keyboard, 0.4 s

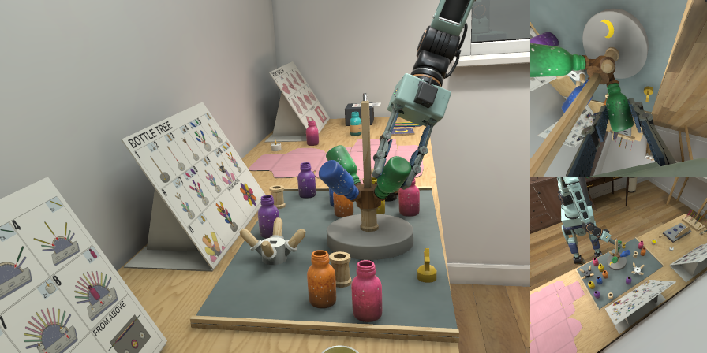R 213 289 956, -44 74 -52, 89 44 -12, 43. Base. Camera 458, -2 28 96, 100 8 0

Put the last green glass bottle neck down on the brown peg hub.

> d1 r1 w1 z17
